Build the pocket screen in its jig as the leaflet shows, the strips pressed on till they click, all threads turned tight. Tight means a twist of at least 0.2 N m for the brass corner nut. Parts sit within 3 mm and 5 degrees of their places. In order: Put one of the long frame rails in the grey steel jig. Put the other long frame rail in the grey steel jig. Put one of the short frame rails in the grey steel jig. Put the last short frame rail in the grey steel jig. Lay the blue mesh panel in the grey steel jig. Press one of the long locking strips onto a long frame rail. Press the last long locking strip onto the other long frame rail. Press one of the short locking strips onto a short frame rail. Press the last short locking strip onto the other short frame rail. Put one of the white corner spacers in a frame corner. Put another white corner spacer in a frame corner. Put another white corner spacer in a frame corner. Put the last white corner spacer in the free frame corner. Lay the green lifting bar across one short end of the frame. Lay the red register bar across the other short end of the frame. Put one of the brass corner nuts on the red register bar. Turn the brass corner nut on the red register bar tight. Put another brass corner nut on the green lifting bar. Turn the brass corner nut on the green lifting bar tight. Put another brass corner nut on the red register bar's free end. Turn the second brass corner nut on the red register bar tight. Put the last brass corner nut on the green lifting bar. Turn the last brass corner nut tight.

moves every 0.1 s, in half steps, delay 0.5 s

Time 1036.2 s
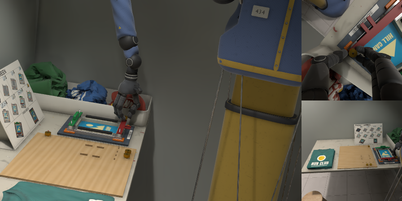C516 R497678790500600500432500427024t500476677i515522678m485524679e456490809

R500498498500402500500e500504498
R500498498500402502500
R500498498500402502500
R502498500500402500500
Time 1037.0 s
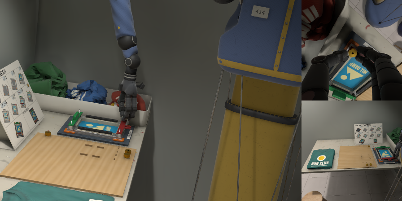C516 R496678790500600500563500422024t500476677i515523678m485523679e455490807

R504498500500402500500
R504498498500402500500
R504498498500402502500
R502498498500402502500
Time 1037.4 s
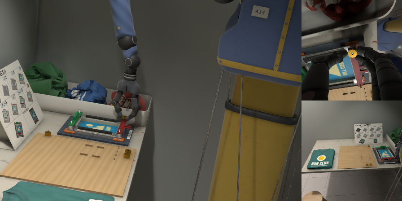C516 R496678790500600500598500482024t500476677i515523678m485523679e455490806

R504496500500402500500e500502500
R504496498500402500500
R504498498500402500500
R504498500500402500500
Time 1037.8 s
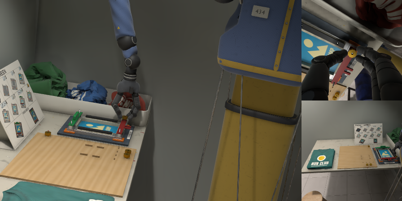C516 R496678789500600500586500551024t500476677i515523678m485523679e454490805

R502498500500400500500
R504498502500402500500
R504498500500402500500t500505500i500494500m500494500e500504500
R504498502500402500500
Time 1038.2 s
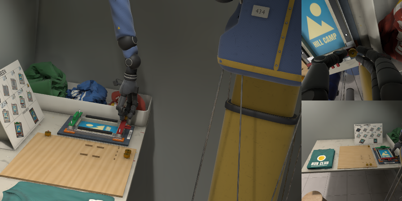C516 R497678789500600500533500595024t500476677i515523678m485523679e453490804

R504498502500408500500t500505500m500493500
R504498502500440500500t500501500i500494500m500498500
Rt500504499i500497499m500497499
Rt500508497i500494497m500494497
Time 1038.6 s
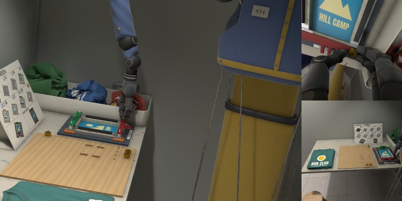C516 R497678789500600500463500593023t500477677i515522678m485522679e453490803

R502498500t500512495i500491496m500491496
R502498500500506500500t500512495m500491496
R502496500500540500500t500512495i500490497m500491497
R500496500500576500500
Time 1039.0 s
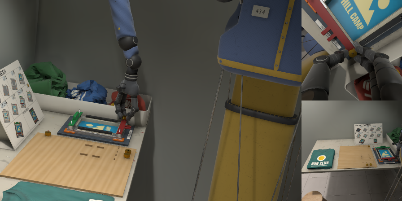C516 R497678789500600500426500568016t500479677i515518679m485518679e453491803

R500496500500594500500
R500496500500598500500e505500508
R500496500500598502500
R500496500500600502500
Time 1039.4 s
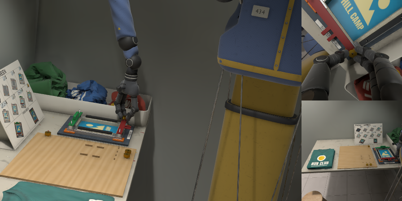C516 R497678789500600500435500576013t500481676i515518678m485516678e453491803

R500496500500598500500
R500496502500598500500
R500496502500598500500e505500508
R500496502500600500500
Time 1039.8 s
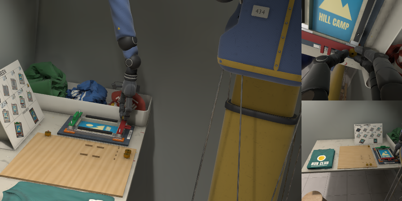C516 R497678789500600500498500600013t500481676i515517678m485516678e453490804

R500496502500600500500
R502496502500598500500
R502496502500598500500
R502496502500598500500e505500508
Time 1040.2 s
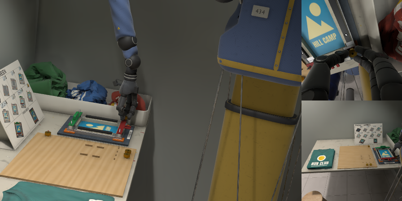C516 R497678789500600500563500577013t500481676i515517678m485516678e454490804

R502496502500600500500
R504496502500598500500
R504496504500598500500
R504496502500598500500
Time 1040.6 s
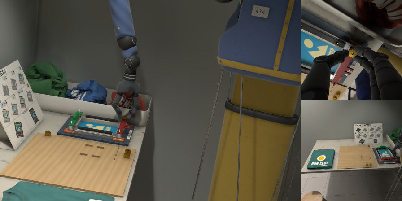C516 R496678790500600500599500517013t500481676i515517678m485516678e454490805

R504496502500598500500e505504508
R504496502502598500500
R504496502502600500500
R504496502500600500500
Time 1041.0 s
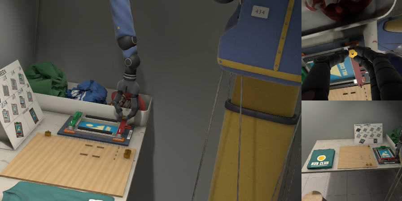C516 R496678790500600500586500449013t500481676i515517678m485516678e455490806

R504496500500598500500
R504496500500598500500e505502508
R506496500500598500500
R504496500500600500500
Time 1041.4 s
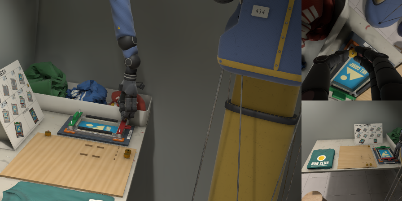C516 R497678790500600500531500405013t500481676i515517678m485516678e455490807

R504496500500600500500
R504496498500598500500
R504496498500598500500e505500510
R504496498500598500500t500509497i500493497m500494498
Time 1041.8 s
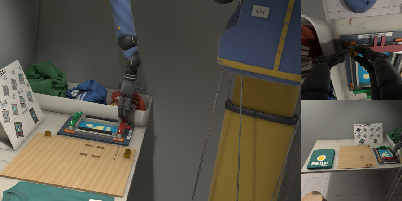C516 R497678790500600500462500407013t500481676i515517678m485516678e456490808

R502496498500598500500t500503499i500498499m500498499
R502496498500598500500t500499500i500501500m500501500
R502496498500578500500t500498500i500502500m500502500
R502496498500540500500t500497500i500503500m500503500
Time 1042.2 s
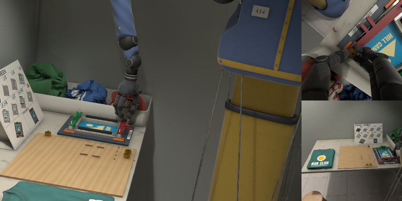C516 R497678790500600500411500455013t500481676i515517678m485516678e456490809

Rt500496500i500504500m500504500
hold
Rt500499500
R502498500500478500500m500502500
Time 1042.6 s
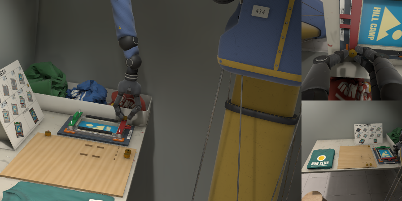C516 R498678790500600500402500519017t500479677i515519679m485518679e457490810

R502498502500442500500e502502504
R502498502500412500500
R500498502500402500500
R500498502500402500500
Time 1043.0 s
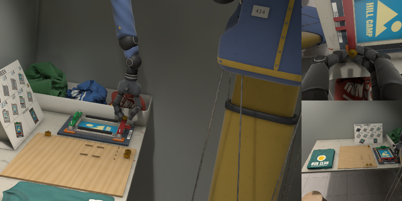C516 R498678790500600500403500524024t500475677i515522679m485522679e457490810

R502498502500402502500
R502496500500402502500
R502496500500402500500
R500498502500402500500e498500496
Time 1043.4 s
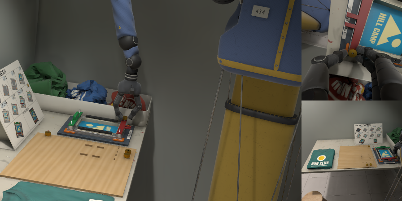C516 R497678790500600500404500471024t500476677i515523679m485523679e457490810

R500500502500400500500
R500498500500402500500
R500498500500402500500
R500498500500402502500e500504500
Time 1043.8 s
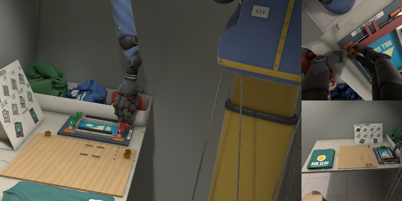C516 R497677790500600500446500416024t500476677i515523679m485523679e456490808

R500498498500402502500
R500496496500402500500
R502498500502402500500
R500498498500402500500
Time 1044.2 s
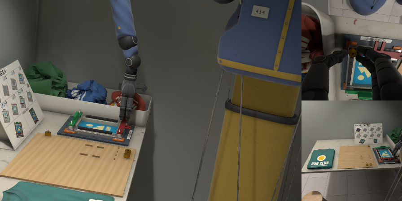C516 R497678791500600500514500401024t500476677i515523679m485523679e455490807

R502498498500402500500
R500498498500400500500
R502498498500400500500e500504500
R502498498500402500500
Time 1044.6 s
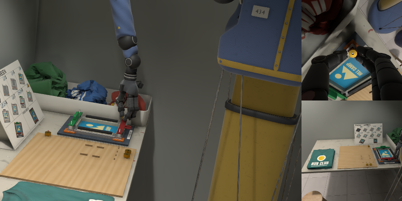C516 R496678790500600500575500434024t500476677i515523679m485523679e455490807

R504496496500402502500
R504498500500402500500
R502498498500402500500
R502498498500402500500
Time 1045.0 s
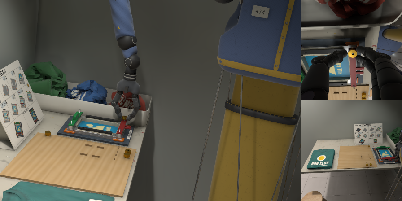C516 R496678790500600500600500500024t500476677i515523679m485523679e454490805

R504498498498402500500e500504500
R504498498498402500500
R504496500500402500500
R506496502500402500500
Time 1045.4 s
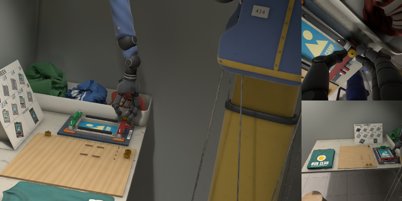C516 R496678790500600500576500565024t500476677i515523679m485523679e454490804

R504498500500402500500
R504498500500402500500t500506500i500494500m500494500
R504498500500402502500
R504498502500408500500i500494500m500494500e500504500
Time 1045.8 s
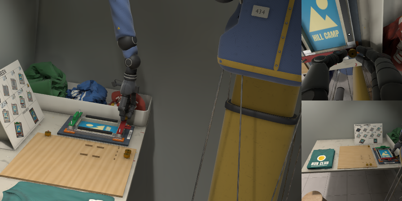C516 R497678789500600500515500599024t500476677i515523679m485523679e453490804

R502498502500440500500t500500499i500497499m500493499
R502498502t500504498i500496498m500497499
Rt500509497i500493497m500495498
Rt500511496
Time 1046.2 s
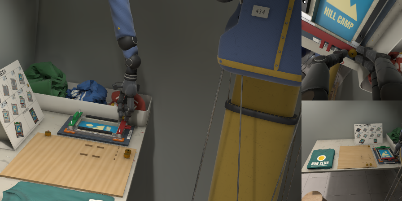C516 R497678789500600500447500585018t500479677i515519679m485519679e453490802

R502496500500506500500i500493498m500495498
R500496500500540500500t500509497
R500498500500576500500
R500498500500594500500t500510497m500494498
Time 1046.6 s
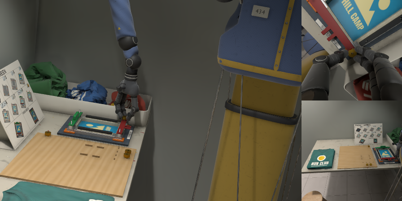C516 R497678789500600500427500568015t500480677i515518678m485517678e453491803

R500496500500598500500t500511496i500492497m500493497
R500496500500598502500t500512496i500491497m500492497e505500510
R500498500500598502500t500513495
R500496500500600500500
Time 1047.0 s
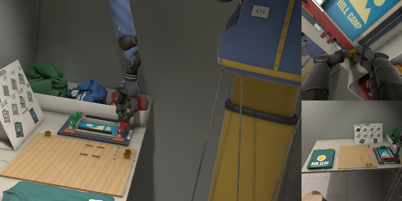C516 R497678789500600500448500585014t500480677i515517678m485517678e453490803

R500496502500600500500t500512495
R500498502500598500500
R500496500500598500500
R500496502500598500500
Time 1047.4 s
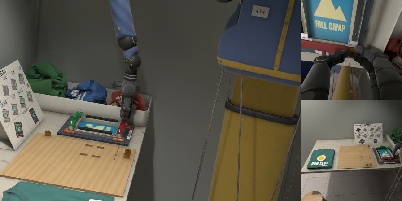C516 R497678789500600500515500599013t500481677i515517678m485516678e454490804

R502498502500598500500e505502510
R502496502500598500500
R502496504500600500500
R502496504500600500500
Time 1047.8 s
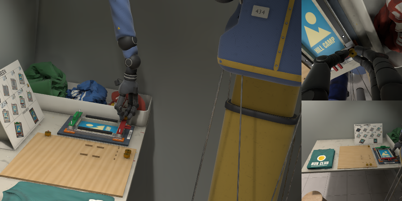C516 R496678789500600500576500565013t500481677i515517678m485517678e454490804

R504496502500598500500
R504496502500598500500
R504496502500598500500e505502508
R504496502500598500500
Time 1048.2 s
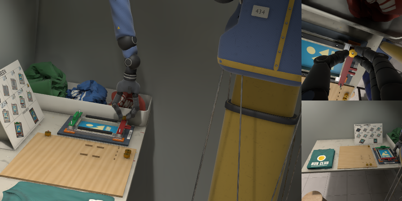C516 R496678790500600500600500499013t500481677i515517678m485517678e454490806

R504496502500598500500
R504496502500598500500
R504496500500600500500
R504496500500598500500e505500510
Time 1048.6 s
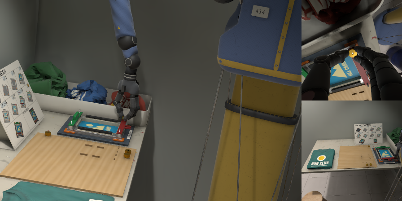C516 R496678790500600500575500434013t500481676i515517678m485517678e455490807

R504496500500598500500
R504496500500598500500
R504496500500598500500
R504496498500598500500
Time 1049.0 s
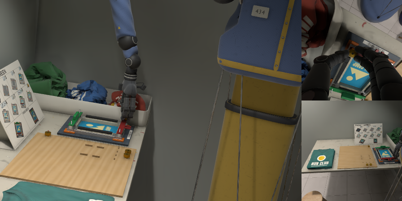C516 R497678790500600500514500401013t500481676i515517678m485517678e455490807

R504496498500600500500
R504496498500600500500e505500510
R504496498500600500500t500509497i500493497m500494498
R502496498500598500500t500503499i500497499m500498499
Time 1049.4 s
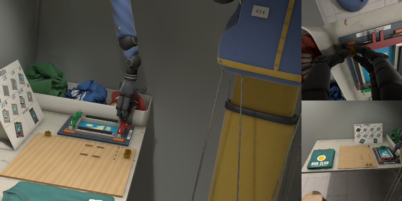C516 R497678790500600500446500416013t500481676i515517678m485517678e456490808

R502496500500598500500t500499500i500501500m500501500
R502496500500578500500t500498500i500502500m500502500
R502496500500540500500t500497500i500504500m500503500
Rt500496500i500504500m500504500
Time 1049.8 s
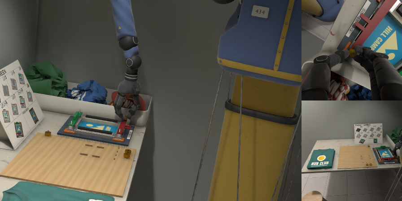C516 R497678790500600500404500472013t500481676i515517678m485517678e456490810

hold
Rt500499500i500502500
R502498500500478500500
R502498500500440500500e500502500
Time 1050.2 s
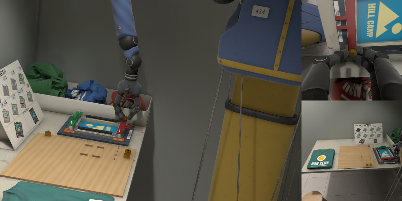C516 R498678790500600500403500524018t500479677i515520679m485519678e457490810

R502498500500412500500
R502498502500404500500
R502498502500402500500
R500498502500402500500
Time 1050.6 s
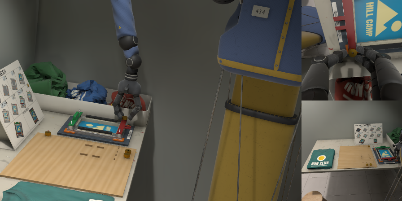C516 R498678790500600500402500519024t500476677i515523679m485522679e457490810

R500498500500402500500e500502500
R500498502500400500500
R500498500500402500500
R502498502500402500500
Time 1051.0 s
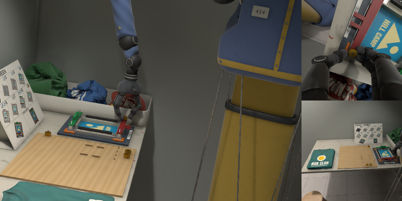C516 R498678790500600500411500455024t500476677i515523679m485522679e456490809

R500498500500402500500
R500498500500400500500
R500498498500400500500
R500498498500402502500e498502498
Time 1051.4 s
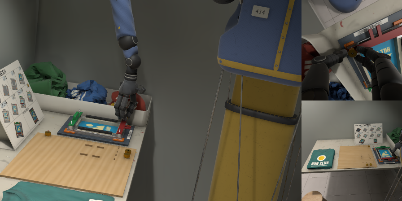C516 R497678791500600500462500407024t500476677i515523679m485522679e456490808

R500496498500402502500
R502496500500402500500
R502498498500402500500
R502498498500402500500
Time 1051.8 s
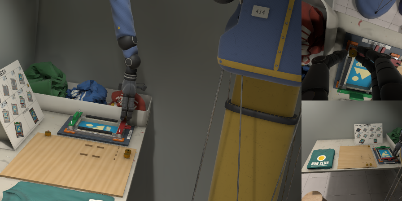C516 R497678790500600500532500405024t500476677i515523679m485522679e455490807

R500498496500402500500e500502500
R502498498500402500500
R502498498500402500500
R504498500500402500500
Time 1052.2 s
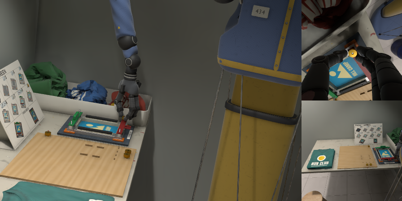C516 R496678790500600500586500449024t500476677i515523679m485522679e455490806

R502498498500402500500
R502498498500402500500
R504498498500402500500
R504498498498402500500e500504500
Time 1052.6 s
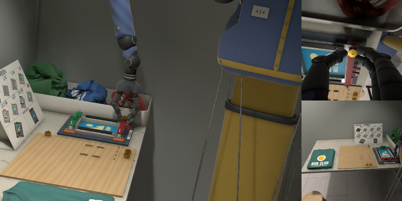C516 R496678790500600500598500518024t500476677i515523679m485522679e454490805

R504498500500400500500
R504496500500400502500
R504498500500402500500
R504498502500402500500
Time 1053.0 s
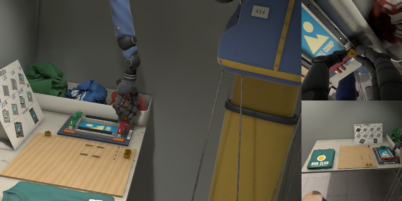C516 R496678789500600500564500577024t500476677i515523679m485522679e454490804

R504498500500402500500t500506500i500493500m500494500
R504496500500402500500e500502500
R504498502500408500500t500506500m500494500
R502498502500442500500t500500499i500499499
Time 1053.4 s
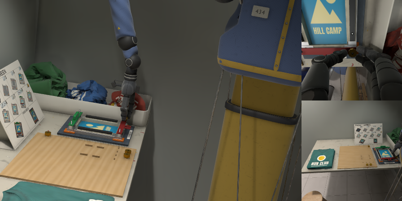C516 R497678789500600500497500600024t500476677i515523679m485522679e453490803

R502498502500478500500t500506498i500496498m500496498
Rt500510496i500492497m500493497
Rt500513496i500491497m500493497
R502498500500506500500
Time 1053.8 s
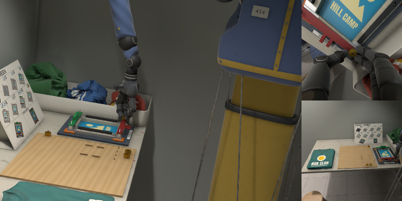C516 R497678789500600500434500575016t500480677i515518679m485518679e453490803

R502498500500538500500t500512495m500493497
R500498500500576500500i500491497
R500498500500596500500t500512495m500492497
R500496500500598502500i500490497
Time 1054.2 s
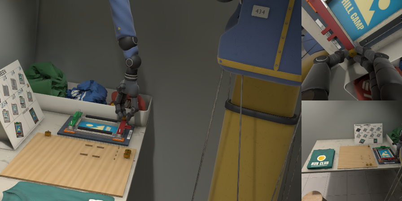C516 R497678789500600500427500568014t500480677i515517678m485517678e453490803

R500496500500598502500e505500510
R500498500500598500500
R500496500500598500500
R500496502500598500500
